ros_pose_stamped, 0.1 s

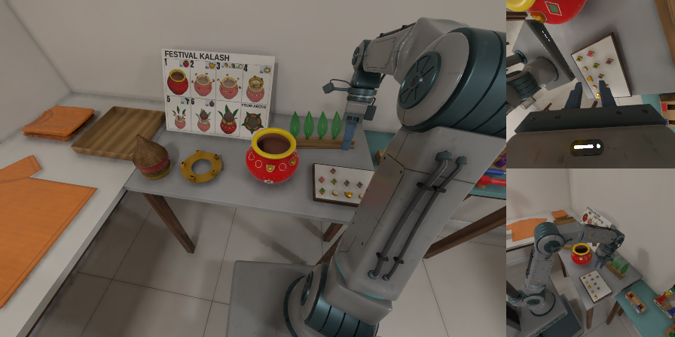R 449 -88 148, -43 5 -90, 80 -44 -41, 31. Base. Camera 0 155 557, 64 4 -77, 6 -100 0
pose: {position: {x: 0.4489, y: -0.0882, z: 0.1481}, orientation: {x: -0.831, y: -0.510, z: 0.173, w: 0.138}}
gripper: {position: 0.0315}
base: {forward: 0.0000, left: 0.0000, turn_left: 0.000}

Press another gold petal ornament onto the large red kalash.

pose: {position: {x: 0.4277, y: -0.1245, z: 0.1362}, orientation: {x: -0.917, y: -0.330, z: 0.200, w: 0.099}}
base: {forward: -0.0001, left: 0.0000, turn_left: 0.000}
